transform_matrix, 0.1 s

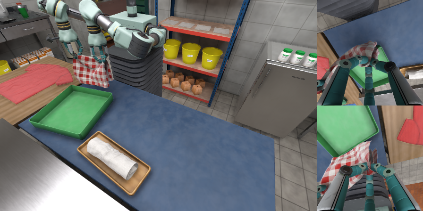R 440 -125 248, 0 0 -100, -73 -69 0, 4, tips 0 -11 146, 3 3 147, -12 6 145. L 398 45 247, 0 0 -100, -23 97 0, 4, tips 0 4 146, 13 -6 146, -8 -9 146. Base. Camera 927 698 647, -63 -34 -70, -49 87 1
right matrix: 0.688 -0.725 0.003 0.440 -0.725 -0.688 -0.002 -0.125 0.003 -0.001 -1.000 0.248; gripper: 0.004; thumb: 0.000 -0.011 0.146; index: 0.003 0.003 0.147; middle: -0.012 0.006 0.145
left matrix: -0.972 -0.233 0.002 0.398 -0.233 0.972 0.002 0.045 -0.003 0.001 -1.000 0.247; gripper: 0.004; thumb: 0.000 0.004 0.146; index: 0.013 -0.006 0.146; middle: -0.008 -0.009 0.146
base: 0.000 0.000 0.000

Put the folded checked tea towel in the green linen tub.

right matrix: 0.689 -0.725 0.003 0.440 -0.725 -0.689 -0.001 -0.125 0.003 -0.001 -1.000 0.248; gripper: 0.000; thumb: 0.000 0.001 0.140; index: -0.014 -0.007 0.134; middle: 0.001 -0.001 0.137
left matrix: -0.972 -0.233 0.002 0.398 -0.233 0.972 0.002 0.045 -0.002 0.001 -1.000 0.247; gripper: 0.000; thumb: 0.000 -0.009 0.139; index: -0.002 0.001 0.137; middle: 0.006 0.003 0.136
